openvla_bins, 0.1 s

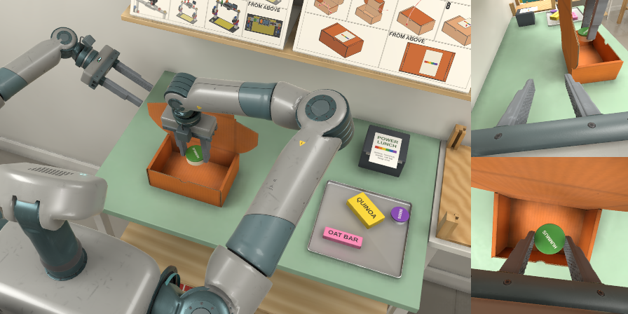R -108 -9 1346, 3 53 85, 94 27 -21, 54. L -268 -182 1455, 83 53 18, -34 73 -60, 57. Base. Camera 1157, 1 -63 -78

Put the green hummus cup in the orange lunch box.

131 132 144 128 128 128 98 128 128 128 128 128 128 113 128 128 128
